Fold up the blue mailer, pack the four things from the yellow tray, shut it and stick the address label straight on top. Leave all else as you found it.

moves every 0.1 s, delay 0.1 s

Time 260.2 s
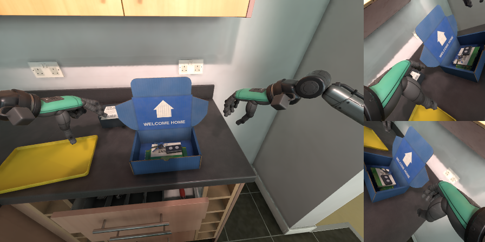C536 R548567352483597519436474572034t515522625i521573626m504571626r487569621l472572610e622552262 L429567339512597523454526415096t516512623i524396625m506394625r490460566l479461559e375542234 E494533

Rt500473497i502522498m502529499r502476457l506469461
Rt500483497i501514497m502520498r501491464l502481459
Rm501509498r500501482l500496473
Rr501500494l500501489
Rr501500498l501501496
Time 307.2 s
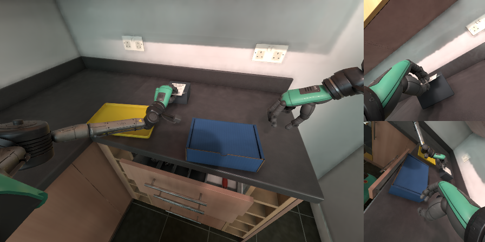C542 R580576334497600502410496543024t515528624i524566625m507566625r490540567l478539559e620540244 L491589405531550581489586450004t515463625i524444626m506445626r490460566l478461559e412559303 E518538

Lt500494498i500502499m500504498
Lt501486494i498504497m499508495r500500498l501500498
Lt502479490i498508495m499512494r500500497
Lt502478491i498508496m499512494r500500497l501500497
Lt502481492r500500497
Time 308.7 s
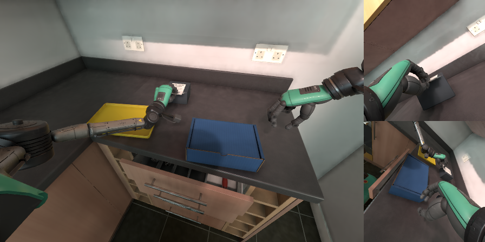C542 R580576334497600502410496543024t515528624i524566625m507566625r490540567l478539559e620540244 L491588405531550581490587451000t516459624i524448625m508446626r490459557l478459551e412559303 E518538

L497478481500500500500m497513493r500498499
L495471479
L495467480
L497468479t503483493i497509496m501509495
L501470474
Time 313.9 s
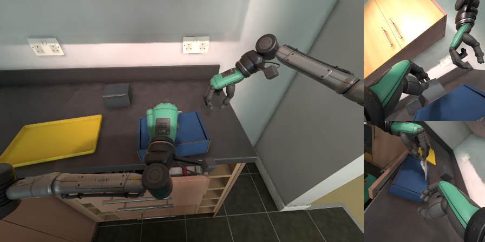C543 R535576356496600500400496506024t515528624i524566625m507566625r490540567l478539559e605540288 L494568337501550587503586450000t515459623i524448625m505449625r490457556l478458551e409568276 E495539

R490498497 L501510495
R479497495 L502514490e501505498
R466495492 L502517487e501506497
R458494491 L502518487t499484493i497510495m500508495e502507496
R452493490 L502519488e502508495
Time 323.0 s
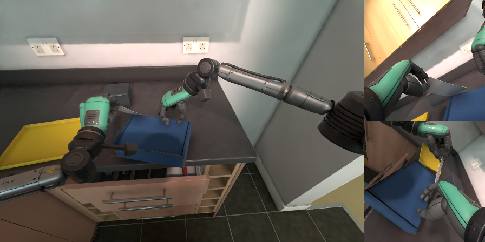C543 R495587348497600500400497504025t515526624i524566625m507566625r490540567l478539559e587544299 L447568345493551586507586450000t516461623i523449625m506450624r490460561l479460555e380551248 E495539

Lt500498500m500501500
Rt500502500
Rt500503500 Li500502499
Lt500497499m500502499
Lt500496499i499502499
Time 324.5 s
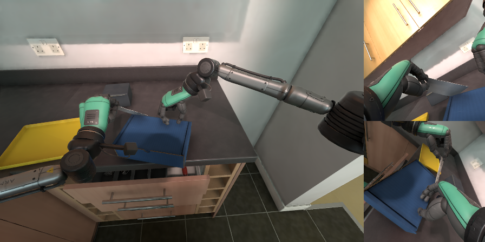C543 R495587348497600500400497504024t515527624i524566625m507566625r490540567l478539559e587544299 L447568345493550586507586450000t515461624i523450625m506451624r490458557l478459552e380551248 E495539

R499507500
R499508500 L499499501
L499495501
Rt500504499 L499492501
L500490501
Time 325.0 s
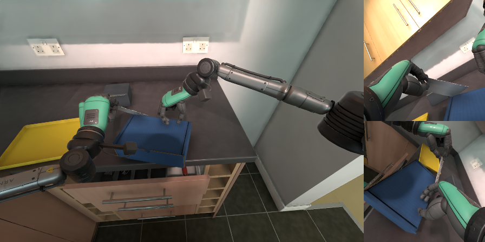C543 R495587349497600501400497504024t515527625i524566625m507566625r490540567l478539559e586544300 L447567345493550586507586450000t515461624i523450625m506451624r490458557l478459552e380551248 E495539

L500492501
R499508500
hold
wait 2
Rt499505500 L499501502
L499501503
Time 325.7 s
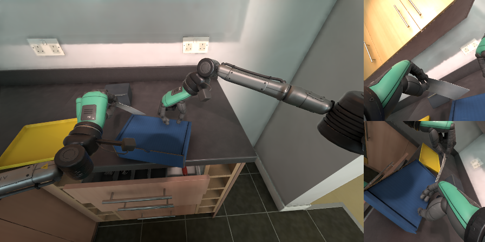C543 R495587349497600501400497504024t515527624i524566625m507566625r490540567l478539559e586544300 L447564345493550586507586450000t515461624i523450625m506451624r490458557l478459552e379550248 E495539

hold
hold
hold
L500494501t501493498i499504498m500502499
L501487501
Rt499505499 L502482501
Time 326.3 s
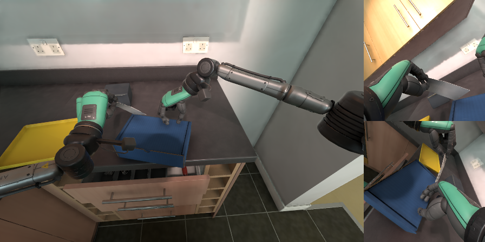C543 R495587349497600501400497504024t515527625i524566625m507566625r490540567l478539559e586544300 L447563346493550586507586450000t515461624i523450625m506451625r490458557l478459552e379550248 E495539

L503481501
L503481501
L503484501
L501490501
Rt500505498
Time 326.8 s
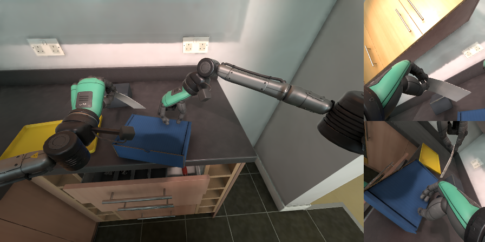C543 R495587349497600501400497504024t515527625i524566625m507566625r490540567l478539559e586544300 L449554345493550586507586450000t515460624i523450625m506451625r490458557l478459552e379548249 E495539

hold
R499508500
hold
R499502499t499505500
R499493498
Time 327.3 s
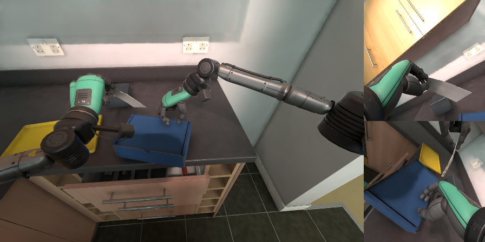C543 R495587348497600501400497504024t515527623i524566625m507566625r490540567l478539559e587544299 L449553345493550586507586450000t515460624i523450625m506451625r490458557l478459552e379548249 E495539

R499484490
R500477476500501501500t500499500
R501481460500502500500t501496501 L501499499
R502489448500503500500e526491487
R501497443500503500500
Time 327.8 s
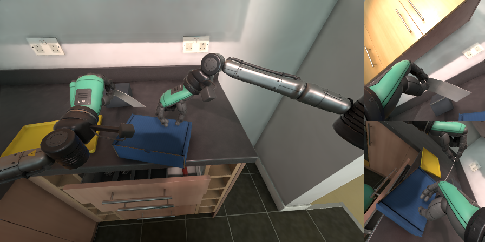C543 R495580337497600501400497505022t515529624i524566625m507566625r490540567l478539559e592541297 L449553345493551586507586450000t515460624i523450625m506451625r490458557l478459552e380547249 E495539

R501500442499503500500
R501504445499503500500t500499500
R501511451499503500500
R501523465499502500500 L500500499501502500500
R501535485e504511495 L500501498502505501500
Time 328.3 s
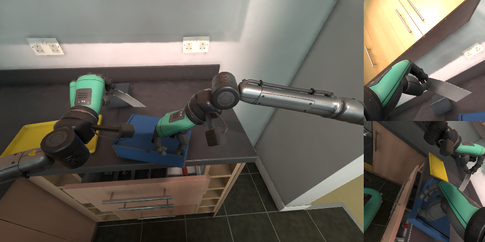C543 R496582310497600501401497511024t515527624i524566625m507566625r490540567l478539559e603540290 L449553345493550586507586450000t515460624i523450625m506451625r490458557l478459552e380547249 E495539

R502535503 L501501498503507502500
R504525514500498500500 L501502497504509503500
R506512517500496500500 L501501496505511503500
R508504516500494500500 L501501495505512503500
R509500516500494500500 L501501495505511503500
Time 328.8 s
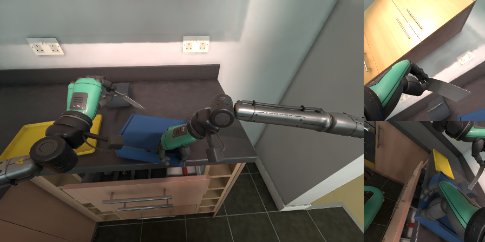C543 R497595313497600500400497508024t515527624i524566625m507566625r490540567l478539559e604544288 L450553343504544589496590456000t515460624i523450625m506451625r490458557l478459552e377545243 E495539

R509500515500493500500 L501501496505511503500
R509500516500493500500m499500500 L502501497505511503500
R508500516500493500500 L501501497505511503500
R508500516500493500500 L501501496505511504500
R507500516500492500500 L501501496505512504500
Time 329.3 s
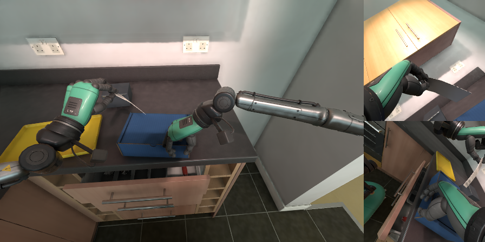C543 R502595320497600500400497495024t515527624i524566625m506567625r490540567l478539559e603545288 L451553342519537591483592466000t515460624i523450625m506451625r490458557l478459552e375542236 E495539

R506500515500493500500 L501501497505512503500
R505500515500494500500 L501501497505511503500
R506496509 L501501497505511503500
R508490499500501500500m500499500 L502500496505511503500
R511478495500503502500e514488491 L502501496505511503500
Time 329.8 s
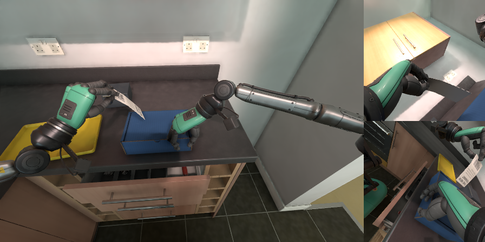C543 R505594326497600499401497486024t515527624i524566625m506567625r490540567l478539559e601546290 L452554340535531588472594478000t515460624i523450625m506451625r490458557l478459552e374540232 E495539

R516466500500503504500 L502500496505511503500t502493498i499504499m500503499
R517461513500503506500 L504501497505511503500
R515467528499504507500m500501500 L507502498505511503500
R511477541499504507500 L514505500504509503500
R507487550499505507500 L523508504502506502500
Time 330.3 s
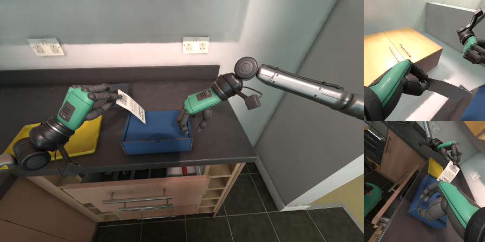C543 R512578333487599500401487492024t515527624i524566625m506566625r490540567l478539559e607541286 L455554338550526583464593493000t516460624i523450625m506451625r490458557l478459552e374540234 E495539

R504493547499504506500 L530510506e506514523
R503496537500503505500 L532510506
R502497522e492498507 L530508505
R501499509500501501500 L526507504
L518505502
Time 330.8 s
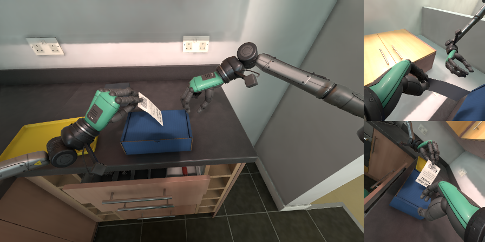C543 R514575350479598499402479497024t515527624i524566625m506567625r490540567l478539559e601542291 L470559341552526581463593495000t516460624i523450625m506451625r490458557l478459552e378547243 E495539

L509502500
hold
L500500500
hold
hold
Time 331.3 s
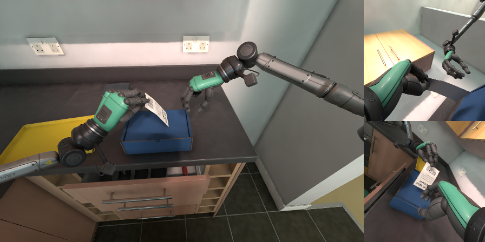C543 R514575350479598499402479497024t515527624i524566625m506567625r490540567l478539559e601542291 L473560341552526581463593495000t516460624i523450625m506451625r490458557l478459552e379550247 E495539

L501502503500502500500
L503504505500505500500
L505506508500506500500
L506507508500507500500
L506510507500506500500
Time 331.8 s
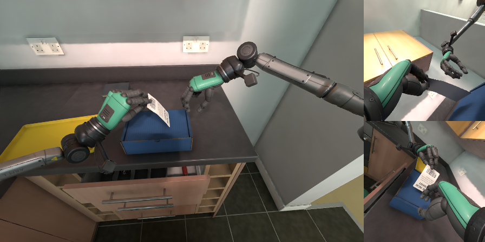C543 R514575350479598499402479497024t515527624i524566625m506567625r490540567l478539559e601542291 L475562343557525578462593497000t516460624i523450625m506451625r490458557l478459552e380550249 E495539

L504513505500504500500
L498516502500502501500
L491516500500501503500
L486516499500500505500
L487513498500500505500
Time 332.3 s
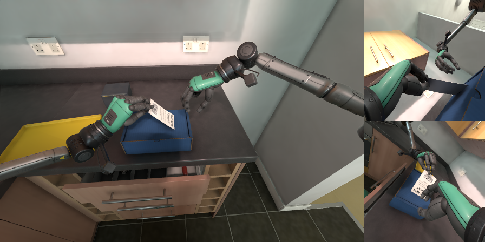C543 R514575350479598499402479497024t515527624i524566625m506567625r490540567l478539559e601542291 L474569345561527575460592499000t516460624i523450625m506451625r490458557l478459552e382552252 E495539

L492508499499500504500
hold
hold
hold
hold
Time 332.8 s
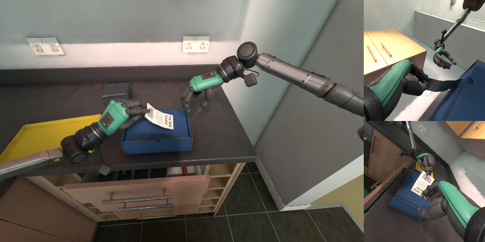C543 R514575350479598499402479497024t515527624i524566625m506567625r490540567l478539559e601542291 L471572345559530575456590499000t516460624i523450625m506451625r490458557l478459552e381550251 E495539

hold
hold
L500499498
L501498498
hold
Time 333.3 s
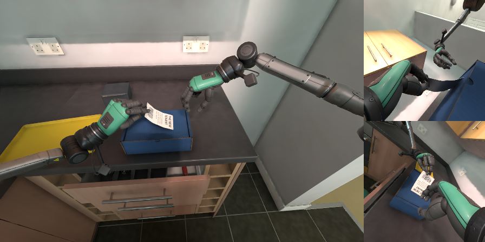C543 R514575350479598499402479497024t515527624i524566625m506567625r490540567l478539559e601542291 L471572344559530575456590499000t516460624i523450625m506451625r490458557l478459552e381550250 E495539

hold
L500500500
hold
R498500500t500505500i500496500m500495500 L499502500500500501500
R492501499501501498500 L497506499500500504500
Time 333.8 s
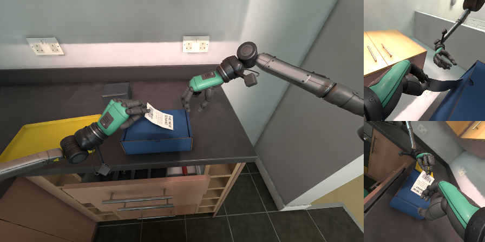C543 R514575350479598499402479497024t515527624i524566625m506567625r490540567l478539559e601542291 L471572344559530575456590499000t516460624i523450625m506451625r490458557l478459552e381550250 E495539

R482503497501501495500t500505500i500496500m500495500 L494510499500500506500
R470504494500501492500t500502500i500499500m500499500 L493512499500500508500
R460506492500501490500t501512497i499495499m500494498r500500498l501500499 L494514500499500509500
R457509492500501490500t500502500i500498500m500498500r500500499l501500500 L495513500499500509500
R462512494501501492500t501509497i499495499m500495498r500500499l500500499e471493515 L497511500499500507500
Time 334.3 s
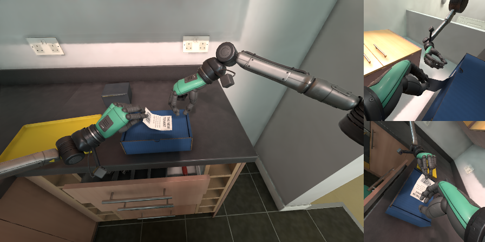C543 R501577348491600500400491499006t516538623i523559625m506559624r490540566l479539559e594540296 L469578344555538574445584498000t516460624i523450625m506451625r490458557l478459552e380549249 E495539

R472517496t499496501i500500501m500501501r500500501l500500501 L499505500500500504500
R483518498
R492519498500500500500
R497515500
R500513500
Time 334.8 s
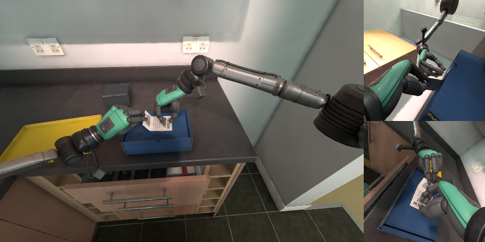C543 R490586347496600500400496500009t515535624i523559626m506559625r490540566l479539560e584541301 L468580344553541574441581498000t516460624i523450626m506451625r490458557l478459552e380548249 E495539

R500509500
hold
R501507500
Rt501501500i501501500
Rm501501500 L499500500
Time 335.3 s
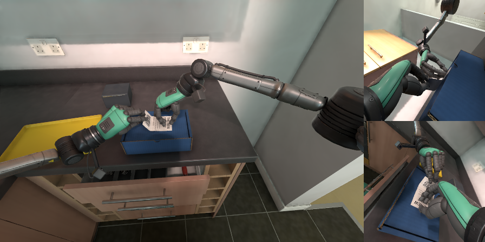C543 R490587348496600501400496500010t515534624i523559626m506559625r490540566l479539560e584542301 L468580345553541574441581498000t516460624i523450626m506451625r490458557l478459552e380549250 E495539

R500507500 Lt501494498i499503499
R500508500 Lt500497499i500501499m500501499
R500509500 L500499501t500501500i500499500m500499500
R500511500 L500498501
R500512499 L500498501t500502500i500498500m500498500
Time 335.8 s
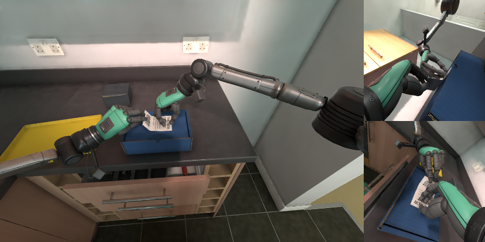C543 R490587348496600501400496500010t515535624i524560626m507559625r490540566l479539560e583542301 L468580344553541574441581498000t516461624i524449625m506450625r490458557l478459552e380548250 E495539

Ri499500500 L500498501t500503500i500497500m500497500
Rt501500501m499500501 Lt500505500i500495500m500494500
L499499502t500512500i500488500m500487500r500501504l500501504
Ri500499500 Lt500516500i500487500m500486500l500501503
R500513500t501499501 Lt500515500i500490500l501503504
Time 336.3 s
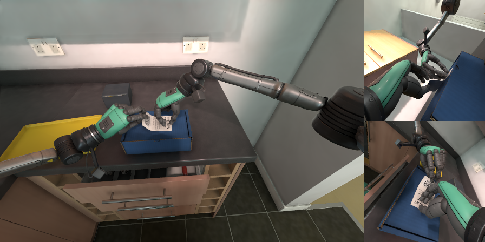C543 R490587348496600501400496500010t514535624i523560626m506559625r490540566l479539560e583542301 L468579344553541574441581498015t516470624i524440625m506440625r490458559l478459554e379548250 E495539

Rm500501500 Lt500511499r500502504l501502503
Ll501501503
Rt502499500 Lt499503500r500501503
Lt499500501r500500502l500500502
Lt499498501
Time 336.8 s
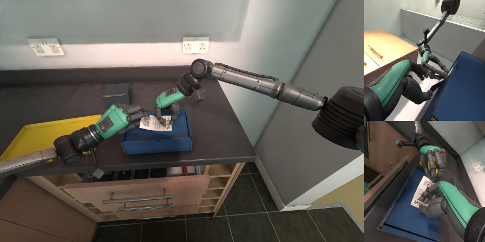C543 R490587348497600501400497500009t515535624i523559626m506560625r490540566l479539560e583542301 L468579344553541574441581498036t515484623i524433625m506433625r490460564l479461558e379548250 E495539

Lt500496501r500500502
Rt502499501i500501500 L499501503t499496500l500499501e500496503
Rm501500500 L499502504t499496500
Lt499497500
Rt502498501 Lt500497500
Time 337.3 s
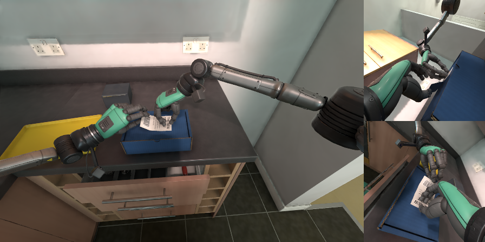C543 R490587348497600501400497500010t515535624i523559626m507559625r490540566l479539560e583542301 L468579345553540575441581498031t515479624i524433625m506433625r490460566l478461560e379547250 E495539

hold
hold
Rm499500500 L498500501
L497500501
Rt501497501 L496500502
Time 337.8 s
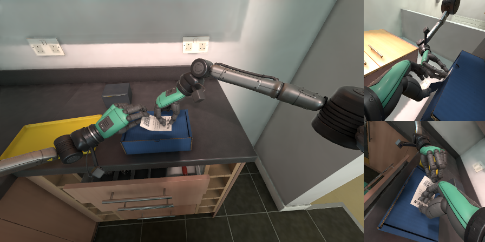C543 R490587348497600501400497500010t515535624i523560626m506559625r490540566l479539560e583542301 L468579345553540574441581498029t515477624i524433625m506433625r490460566l478461560e379547250 E495539

L496501502e499494501
L496501501e499492502
L497500501
L497500501
Lt500499500
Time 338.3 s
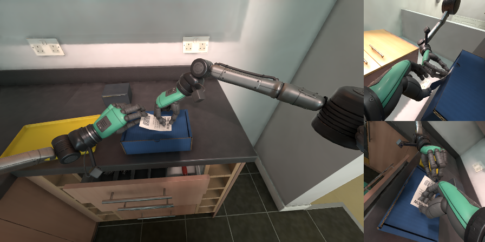C543 R490587348497600501400497500010t515535624i523560626m506559625r490540566l479539560e583542301 L466579345553540575441581498028t515476624i524433625m506433625r490460566l478461560e379545251 E495539

Rt501497501 Lt500498500
hold
Lt500498500
hold
hold
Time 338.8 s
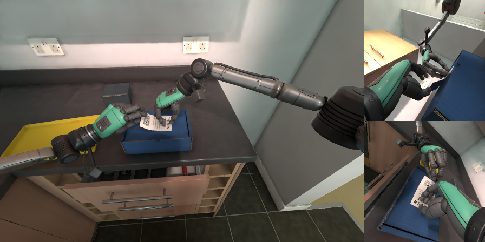C543 R490587348497600501400497500010t515534624i523560626m506559625r490540566l479539560e583542301 L466579345553540575441581498026t515474624i524433625m506433625r490460566l478461560e379545251 E495539

L497500501
L493499501e499491501
Rt501497501 L491498501e498486501
L491497502e499487502
Le499493500
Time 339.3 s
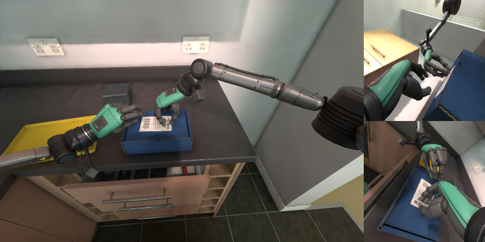C543 R490587348497600501400497500010t515534624i523560626m506559625r490540566l479539560e583542301 L464578345553540575441581498026t515474624i524433625m506433625r490460566l478461560e379542251 E495539

hold
hold
L499501502
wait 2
R500505500t501490501i500506500m500506500 L494496501500499500500
R500498500t501487501i500507500m500507500 L487491500500497500500
R500492500t501486501 L476483500500493500500
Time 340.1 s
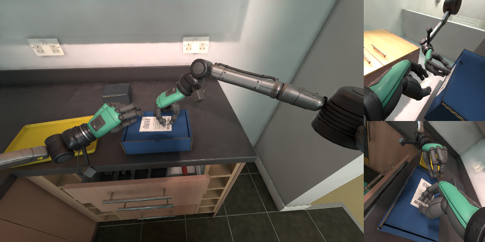C543 R490587348497600501400497500011t515534624i523561626m506561625r490540566l479539560e583542301 L462577344553540575441581498026t515474624i524433625m506433625r490460566l478461560e378540250 E495539

R498488498t500489501 L469478499500490500500
R486490492t499501500e493492504 L467479498500486501500
R471496486t499505499 L468484499500484500500
R465501484t500506499 L468489501500483500500
R468504487 L468490502500482500500
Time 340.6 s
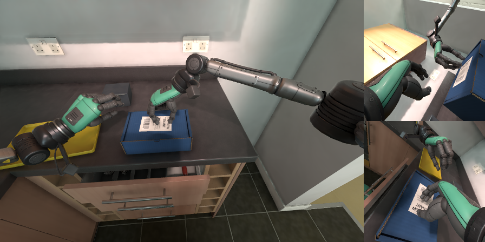C543 R485584345496600500400496500028t515524625i523567626m506566625r490540566l479539560e580539302 L447568344537541583443581486026t515473624i524433625m506433625r490460566l478461560e374537236 E495539

R481510492t500502500 L470490502500482500500
R493514496 L472490501500483500500
R500511499 L478492501500487501500
R501503500 L485494501500491501500
R501497501
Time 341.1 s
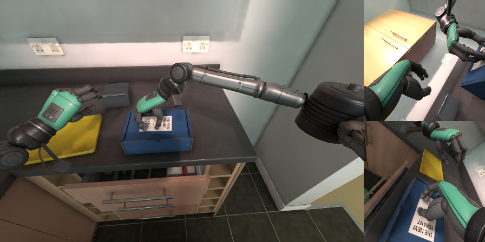C543 R476587341496600500400496500024t515528624i524567626m506566625r490540566l479539560e575541304 L432563345512541590449581470026t515473624i524433625m506433625r490460566l478461560e374535227 E495539

R500491504 L497500502
R498490520t500499500
R497496533e478497505
R498506529
R499512515 L500500500
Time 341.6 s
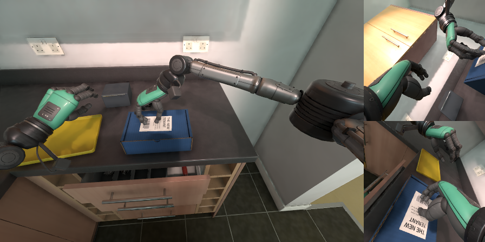C543 R476585348496600500400496500024t515527624i523567626m506566625r490540566l479539560e571540305 L430563345509541591450580469026t515473624i524433625m506433625r490460566l478461560e374535226 E495539

R500510504
hold
R501498500
R504492500
R522491503
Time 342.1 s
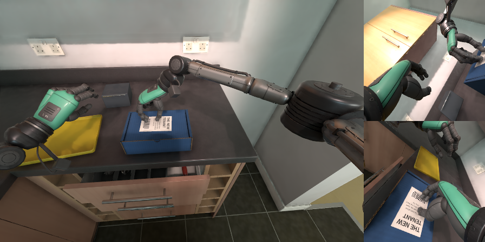C543 R475587352497600500400497500024t515527624i523567626m506566625r490540566l479539560e568541305 L430563345509541591450581469026t515473624i524433625m506433625r490460566l478461560e374535226 E495539

R540495504
R538505503
R522512501
R507511500e505501498
R500503500
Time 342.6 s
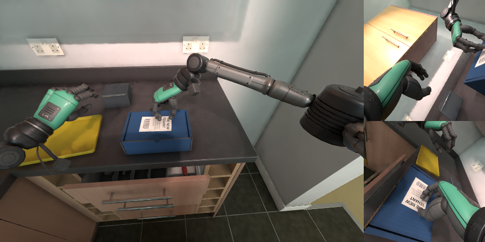C543 R488587353496600500400496500024t515527624i523567626m506566625r490540566l479539560e578542302 L429563345509541591450580469026t515473624i524433625m506433625r490460566l478461560e373535226 E495539

R499497500
R500491497
R501491480
R503496464
R503506468
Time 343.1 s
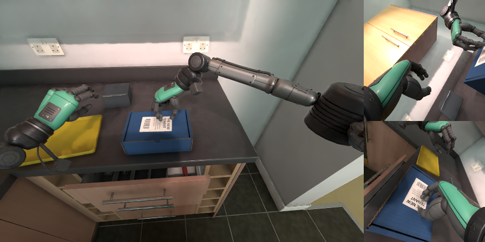C543 R489585350496600500400496500025t515527624i523567626m506566625r490540566l479539560e581541301 L430563345509541591450580468026t515473624i524433625m506433625r490460566l478461560e374535225 E495539

R502512484
R500511496
R499504500
R500494501
R502483501t500501500
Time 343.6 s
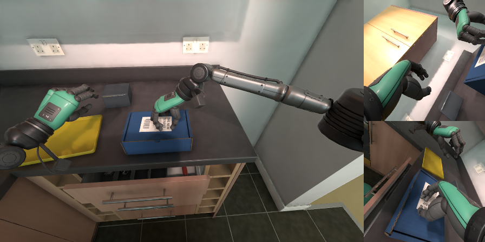C543 R490588342496600501400496500025t515527624i523567626m506566625r490540566l479539560e586542300 L430563345509541591450581469026t515473624i524433625m506433625r490460566l478461560e374535226 E495539

R511469503500504501500e511485497
R522463503501508502500e523482491
R535468505501513504500e536487482
R545476506501517506500e542493475
R551482508501519506500e544495469
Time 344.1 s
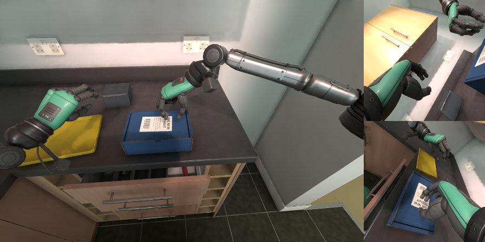C543 R498574343494600502401493510024t515527624i523567626m506566625r490540566l479539560e594536296 L430563345509541591450581469026t515473624i524433625m506433625r490460566l478461560e374535226 E495539

R551482508501520506500
R549482508501519506500
R547484507501518506500
R538486506501515505500
R527490504501511503500
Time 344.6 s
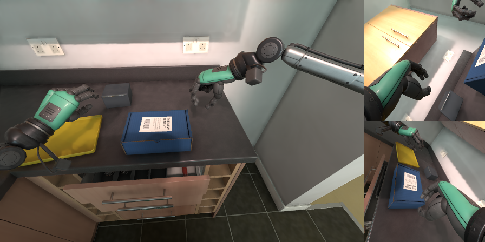C543 R523565347484598508411482542024t515527624i523567626m506566625r490540566l479539560e614534279 L430563345509541591450581469026t515473624i524433625m506433625r490460566l478461560e374535226 E495539

R514495502
R505499501500502500500
hold
R499500500
hold
